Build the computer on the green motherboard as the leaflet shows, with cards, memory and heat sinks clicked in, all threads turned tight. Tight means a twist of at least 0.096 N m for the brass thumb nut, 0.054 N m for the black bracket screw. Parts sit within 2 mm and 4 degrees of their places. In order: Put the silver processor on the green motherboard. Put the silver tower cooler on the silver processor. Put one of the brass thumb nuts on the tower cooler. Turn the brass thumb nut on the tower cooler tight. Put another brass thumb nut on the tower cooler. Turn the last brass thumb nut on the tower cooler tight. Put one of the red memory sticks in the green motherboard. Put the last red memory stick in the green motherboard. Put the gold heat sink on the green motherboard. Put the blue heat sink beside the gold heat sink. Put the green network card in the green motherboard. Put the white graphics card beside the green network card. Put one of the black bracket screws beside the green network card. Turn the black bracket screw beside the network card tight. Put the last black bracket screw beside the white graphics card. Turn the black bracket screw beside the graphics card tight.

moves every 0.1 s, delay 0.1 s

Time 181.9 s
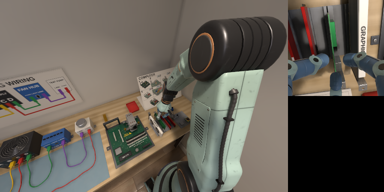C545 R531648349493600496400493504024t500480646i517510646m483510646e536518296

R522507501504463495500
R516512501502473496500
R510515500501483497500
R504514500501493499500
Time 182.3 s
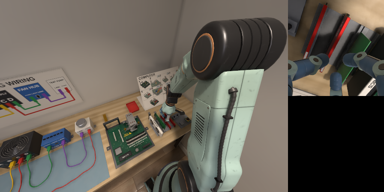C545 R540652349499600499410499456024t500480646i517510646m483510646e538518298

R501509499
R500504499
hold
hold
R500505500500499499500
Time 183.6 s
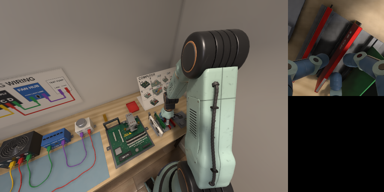C545 R540663349504600501412504452024t500480646i517510646m483510646e537524307

hold
Rt500504500i496498500m503498500
hold
Rt500504500i496498500m503498500
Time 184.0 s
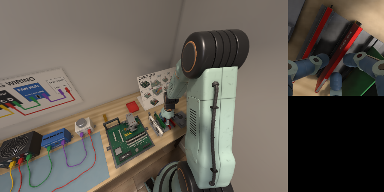C545 R540663349504600501412504452022t500481646i517510646m483509646e537524307

Rt500504500i496498500m503498500
Rt500504500i496498500m503498500
Rt500504500i496497500m503498500
Rt500500501i496497500m504498500
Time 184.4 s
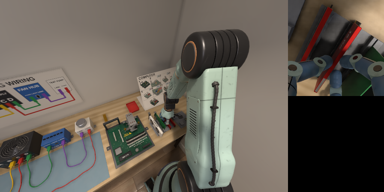C545 R540663349504600501412504452012t500486646i512507647m487507646e537524307

Rt500499500i495497500m500501500
Ri495497499m499501500
Ri494496499
Rt500513494i486491490m514492492
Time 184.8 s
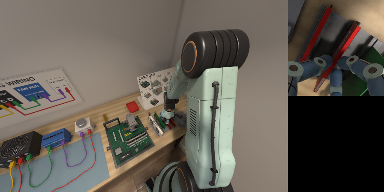C545 R540663349504600501412504452009t500485647i508505647m488507646e537524307

Rt500524486i474484478m527484480
Rt500531478i468480465m534480469
Rt500530479i469480467m531482471
Rt500529480m530482472
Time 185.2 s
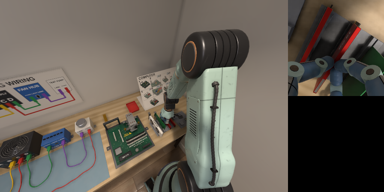C545 R540663349504600501412504452001t500488646i503504645m493504644e537524307

hold
hold
R500497500
R500493500
R500484499
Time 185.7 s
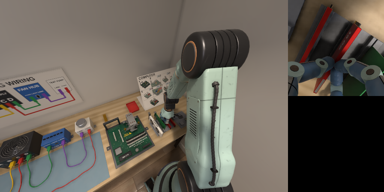C545 R540662349504600501412503452000t500489645i503504645m494505644e537523306

R499476499500501500500
R494470497500505500500
R487468494500510500500
R477469488500518501500
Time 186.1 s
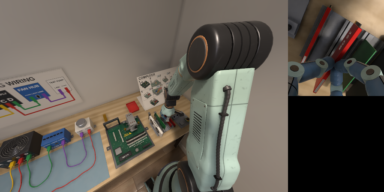C545 R539653348504600501411504455000t500489645i503504645m494505644e537519299

R468471483501526501500
R463473481501531501500
R459474480500534502500
R458482479500534502500
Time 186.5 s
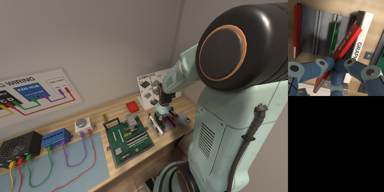C545 R527640342503600501401503489000t500489645i503504645m494505644e535513284

R458490479500534502500
R459504479500533502500
R461517480500532502500
R461527480499532502500
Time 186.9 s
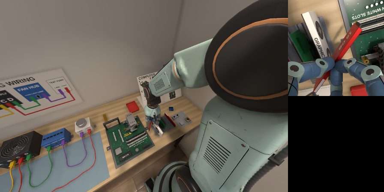C545 R509636333502600502408501538000t500489645i503504645m494505644e534511277

R462530480500531502500
R464530481500530502500
R467527482500527502500
R475521487500520502500
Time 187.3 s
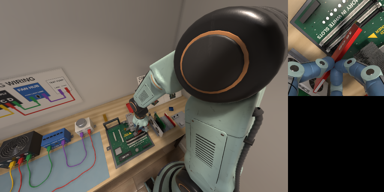C545 R493648324501600501435500576000t500489645i503504645m494505644e525515284

R485514492500513502500
R493507496
hold
R500500500499500501500
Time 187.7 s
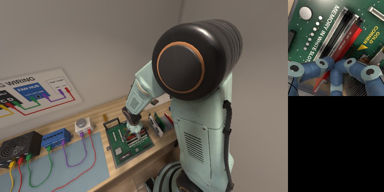C545 R485654320500600501452499588000t500489645i503504645m494505644e518518288

hold
R500500500
hold
R500503500
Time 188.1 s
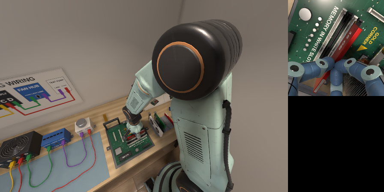C545 R485654320499600501452499588000t500489645i503504645m494505644e518518288

R500505500501499501500
R500507499501498502500
R500508499
R499508500
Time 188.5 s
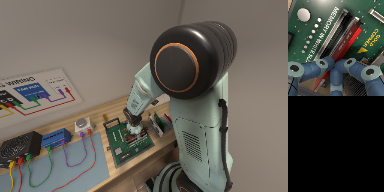C545 R485657320498600501451498587000t500489645i503504645m494505644e517518289

R499507500
R500508500
R500509500
R500510500
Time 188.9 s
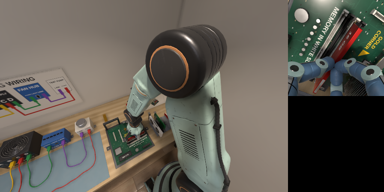C545 R484659320497600501451497587000t500489645i503505645m494505644e515520291

R499511500
R499510500
R500510500
hold
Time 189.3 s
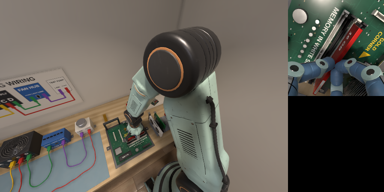C545 R484661320497600501451497587000t500490645i503505645m494505643e514521292

hold
R500506501t500527482i470479468
R500502500
R500499500
R500497501
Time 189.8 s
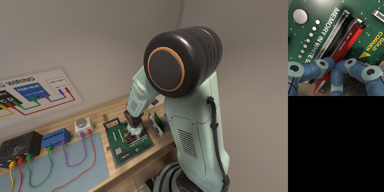C545 R485660320497600501451498587000t500490645i503505645m494505644e515520291

hold
R500497500t500528481
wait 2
R500498500t500515492i483488486m517490488
Rt500501500i499500500m501500500
Rt500498500i502501500m498501500
Rt500496500i503502500m497502500
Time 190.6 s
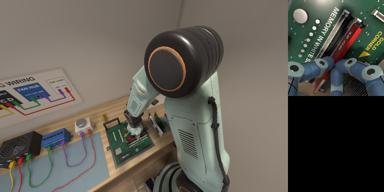C545 R485660320497600501451498587002t500488646i504506646m493506644e515520291

Rt500498499i502501499m498500499
hold
Rt500501500
hold
Rt500501500
hold
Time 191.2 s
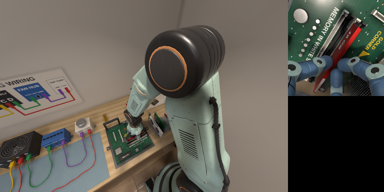C545 R485660320497600501451498587008t500486646i507507645m490507644e515520291

hold
R500497500t500496500i508503500m496502501
R500494500t500495501i509503501m494503502
R500488500i508502501m494503502
R502482501500498500500
R508478505500494500500t500499500m497501501
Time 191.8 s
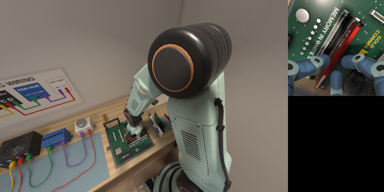C545 R485657320497600501451497587019t500482646i515510646m486509645e517519289

R517477509500489500500t500499500i501500500
R528482514500481499500
R537487520500474499500
R544490524500470499500
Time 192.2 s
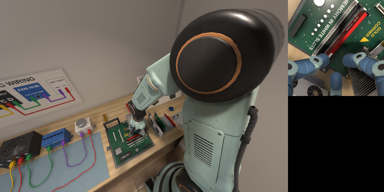C545 R492647324497600501437497577023t500481646i517510646m483510646e525514283

R548492525501468498500
R548496525501467498500
R547501525501467498500
R548507525501467498500
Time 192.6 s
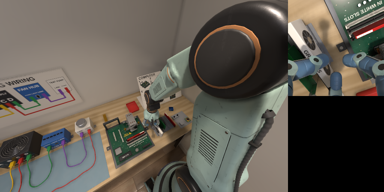C545 R511644334497600500409498541023t500480646i517510646m483510646e532513283

R547511524501468498500
R547515525501468498500
R547517525501469498500
R543517522500471498500
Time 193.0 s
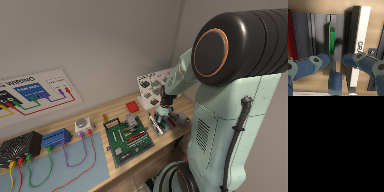C545 R532648345498600500400498493023t500480646i517510646m483510646e536516292

R538515519500474498500
R527511514501481498500
R518508509501488499500
R508504504501494499500
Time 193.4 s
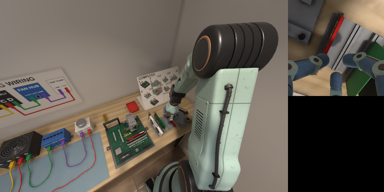C545 R547654353499600500409499458023t500480646i517510646m483510646e541521302

hold
R500500500500500499500
hold
hold
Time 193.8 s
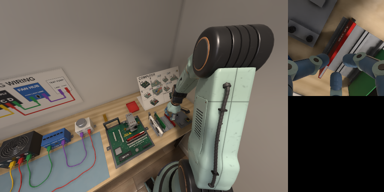C545 R550655354500600500412500453023t500480646i517510646m483510646e542521304

R500505500500500499500
R499511500500500498500
R499516500500500498500
R499518500
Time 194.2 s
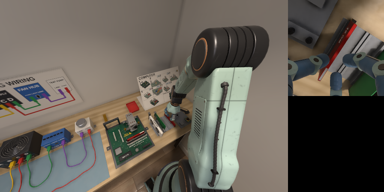C545 R550658354502600500412502453023t500480646i517510646m483510646e541523307

R500515500500500499500
R500509500
hold
hold
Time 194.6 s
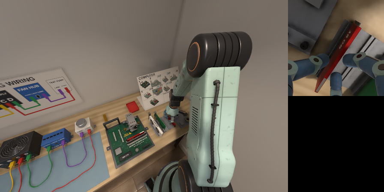C545 R550663354503600500412503453023t500480646i517510646m483510646e541526310

hold
Rt500505500i496498500m504498500
hold
Rt500505500i496498500m504498500
Rt500505500i496498500m504498500
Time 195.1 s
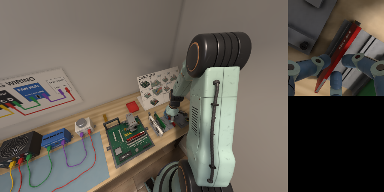C545 R550663354503600500412503453017t500484646i514509646m485509646e541526310

Rt500504500i496498500m504498500
Rt500505500i496497500m504497500
Rt500499500i501500500m504497500
Rm505496500
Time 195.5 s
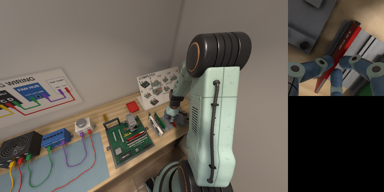C545 R550663354503600500412503453009t500488647i511507647m489507647e541526310

Rm505496499
Rt500503499i498499500m502498499
Rt500515493i484490491m514491490
Rt500525485i472483478m527483476
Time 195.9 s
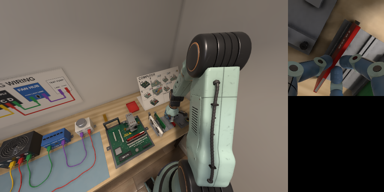C545 R550663354503600500412503453007t500487647i511507647m493505647e541526310

Rt500531478i468480469m533479465
Rm531480467
R500500500t500529480m531480468
hold
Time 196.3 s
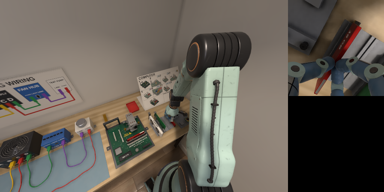C545 R550663354503600500412503453001t500489646i506505644m496505645e541526310

hold
R500497500
R500493500
R499485499
R497478498500502500500
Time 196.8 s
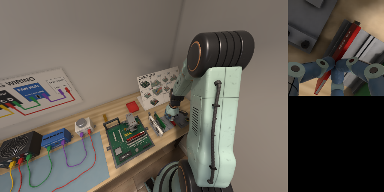C545 R550661354503600500412503453001t500489646i506505644m496505645e541525309

R491473494500507500500
R483470490500513500500
R473471484500519501500
R466473479501524501500
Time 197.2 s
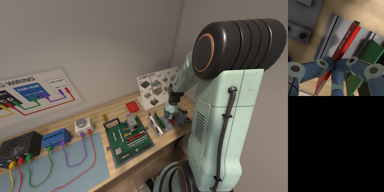C545 R542648349503600500405503470001t500489646i506505644m496505645e538517295

R463474477501527501500
R461474477500528501500
R461477476500529502500
R461483476500529502500
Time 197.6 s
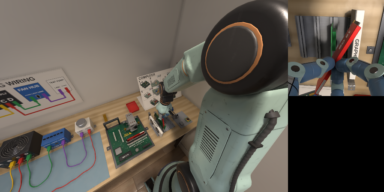C545 R526636339503600501401502512000t500489646i506505644m496505645e536512279

R461494476500529502500
R459505476500529502500
R459515476499529502500
R460522476499529502500
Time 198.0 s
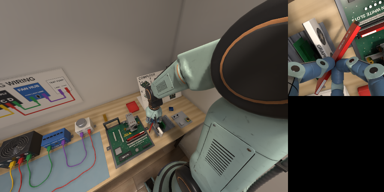C545 R510636330502600501412501548000t500489646i506505644m496505645e535511275

R461525476500529502500
R461525476500528502500
R466525478500525502500
R474523484499519502500
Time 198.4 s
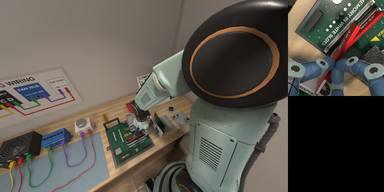C545 R492648319501600501443499582000t500489646i506505644m496505645e525514282

R483519490499512502500
R491514494500507501500
R497507497
hold
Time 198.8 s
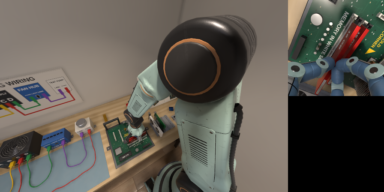C545 R487654316500600501453499588000t500489646i506505644m496505645e520516285

hold
hold
R500502500499500502500
R500504500498501503500
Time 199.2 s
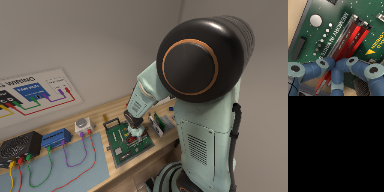C545 R487654316499600501453499588000t500489646i506505644m496505645e520517285

R501506500498501503500
R501508500499501503500
R501508500
R500508500
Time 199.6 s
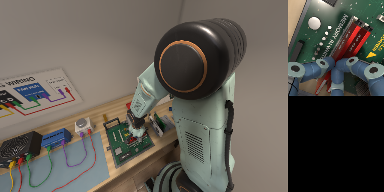C545 R487657316495600499455499589000t500489646i506505644m496505645e519517288

R500508500i470481471
R500509500
R500510500
R499511500
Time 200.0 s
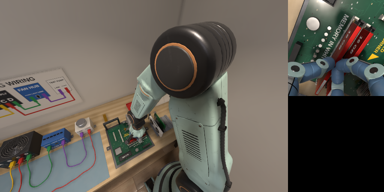C545 R487660316495600499455499589000t500490645i506505644m496505645e517519290

R499511500
R500510500
hold
Rm530479469
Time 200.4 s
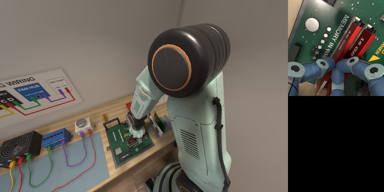C545 R487661316494600499455498589000t500490645i506506644m496506644e516519291

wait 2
R500506500
R500503500
R500500501
R500497501
hold
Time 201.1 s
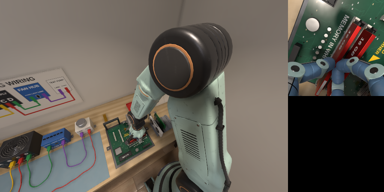C545 R487660316495600499455499589000t500490645i506505644m496506645e517519290

hold
R500499500t500522486i476485480m525483478
R500500500t500508496i491494494m509494494
R500499500t500499500i501500500m499500500
R500498500t500498500i501501500m498501500
R500495499
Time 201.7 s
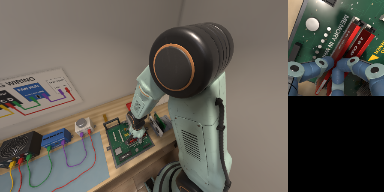C545 R487660316495600499455499589004t500487646i507506645m494507646e517519290

R501492499
R501490500
R500490500i502500500m497501500
R500493500t500499500i503500501m496501500
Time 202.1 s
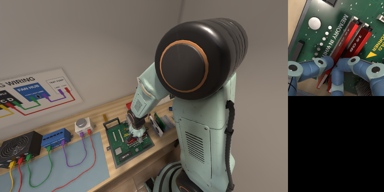C545 R488656316495600499455499589006t500487646i508507645m493507646e519517287

R500498500t500499501i504500502m496500501
Rt500499501m497500501
Rt500499501i502501501m498500501
R500499500t500494500i506504500m494503500
R500496500t500482500i516509500m484509500
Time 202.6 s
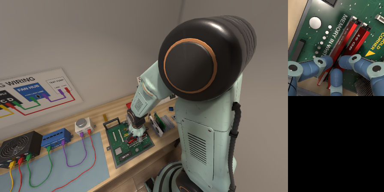C545 R488655315495600499455499589011t500486647i512507646m489507646e521517286

R500490500t500482500i516509500m484509500
R500482500t500488500
R499474500
R499468500
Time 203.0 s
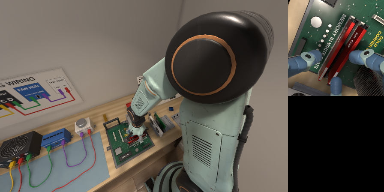C545 R488651315495600499455499589046t500468647i527516646m474516646e524515283

R499466501
R496467504499503500500
R490470508499507499500
R479477515499513499500
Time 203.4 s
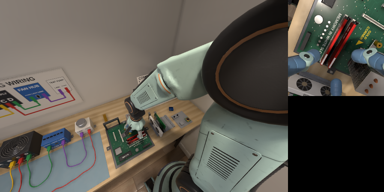C545 R487636316494600499456499590050t500467647i529517646m472517646e532511274

R469485521499519499500
R461490527499524499500
R457493530499527499500
R457496530499528499500
